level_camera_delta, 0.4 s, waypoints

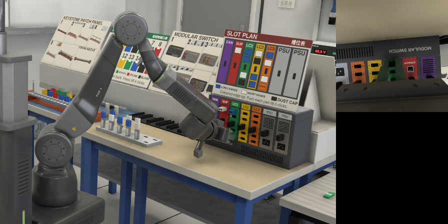R 254 512 1766, 64 33 70, -74 0 67, 15. Base. Camera 574, 2 24 97, 100 -7 0

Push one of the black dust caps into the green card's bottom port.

R500500501500500500515 B500500500
